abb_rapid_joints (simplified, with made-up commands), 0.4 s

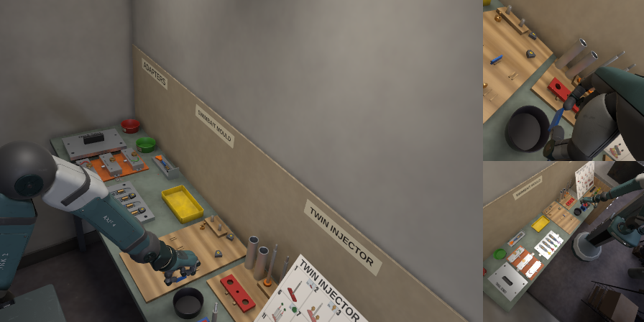R joints 91 15 136 -9 -1, 69 -444 149, -1 -1 -100, 0 -100 1, 17, tips 17 24 107, 18 68 108, 7 44 65. Torso joints 628. Base. Camera -554 -84 1069, 63 -53 -57, -57 -81 12
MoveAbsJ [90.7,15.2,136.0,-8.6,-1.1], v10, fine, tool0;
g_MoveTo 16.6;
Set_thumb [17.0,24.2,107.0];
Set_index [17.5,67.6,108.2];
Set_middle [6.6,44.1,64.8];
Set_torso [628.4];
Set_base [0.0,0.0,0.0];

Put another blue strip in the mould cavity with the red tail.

MoveAbsJ [90.8,15.2,135.9,-8.6,-1.1], v300, fine, tool0;
g_MoveTo 2.0;
Set_thumb [16.8,27.0,105.7];
Set_index [18.2,63.2,106.6];
Set_middle [6.6,44.1,64.7];
Set_base [109.3,0.0,0.0];
